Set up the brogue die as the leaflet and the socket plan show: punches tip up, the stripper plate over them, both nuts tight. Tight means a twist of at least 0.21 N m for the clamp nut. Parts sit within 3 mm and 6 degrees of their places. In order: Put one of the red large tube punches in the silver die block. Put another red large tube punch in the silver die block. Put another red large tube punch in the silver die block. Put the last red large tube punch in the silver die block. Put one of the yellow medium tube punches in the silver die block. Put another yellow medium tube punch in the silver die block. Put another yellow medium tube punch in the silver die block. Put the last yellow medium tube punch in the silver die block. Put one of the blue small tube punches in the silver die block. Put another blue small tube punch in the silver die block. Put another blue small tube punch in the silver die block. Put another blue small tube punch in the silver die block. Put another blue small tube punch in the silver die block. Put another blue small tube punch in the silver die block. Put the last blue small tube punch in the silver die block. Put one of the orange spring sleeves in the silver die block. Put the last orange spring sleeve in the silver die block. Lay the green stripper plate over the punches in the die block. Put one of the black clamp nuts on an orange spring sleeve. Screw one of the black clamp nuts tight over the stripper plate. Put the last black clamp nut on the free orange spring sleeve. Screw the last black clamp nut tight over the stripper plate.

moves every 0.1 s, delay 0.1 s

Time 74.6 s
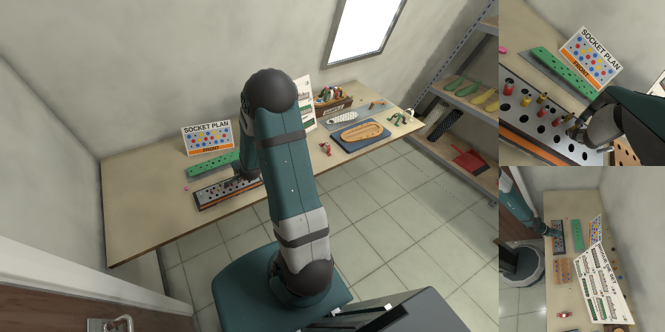C552 R490690384499600502469497595001t515535624i516557626m507545562e511554333 E477552

R500506500
R500506500
R500504500
hold
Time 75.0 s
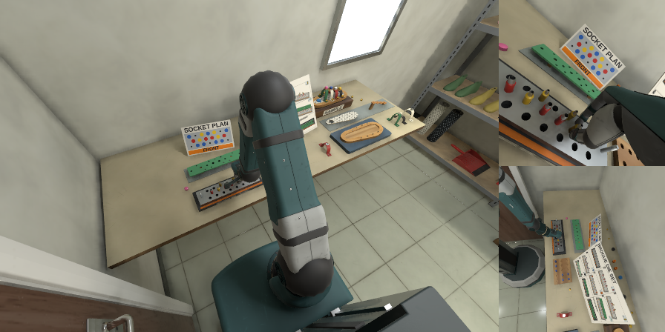C552 R490693384499600502469497595001t515535624i516557626m507545562e510556335 E477552

R500500500
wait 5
Rt500505499i501495499
Rt500501500i500499500
Rt500498500i500501500
Rt500497500i499503500
Rt500495500i499506500m500500501
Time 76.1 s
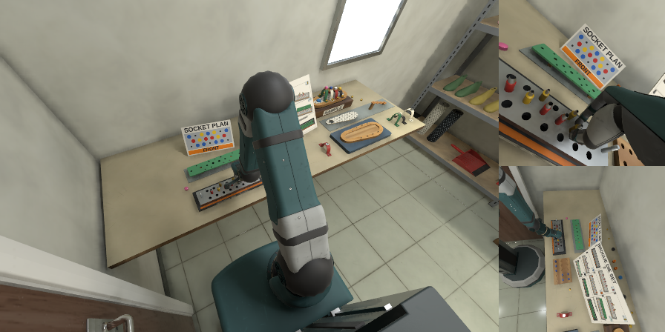C552 R489693384499600502469497595004t515533625i516558626m507545562e510556335 E477552

Ri499506500m500499505
Rt500498500m500497506
Rm499500505
Rm499500503
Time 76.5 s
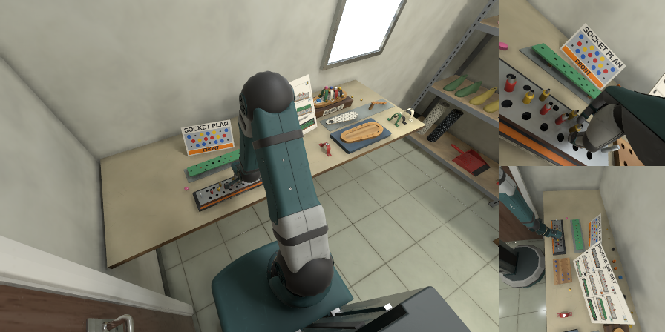C552 R489693384499600502469497595009t515529625i515564626m507543567e510556335 E477552

Ri500499500m500500502
R501496500m500500502
R501485500m500500502
R504474501500501500500m500500502
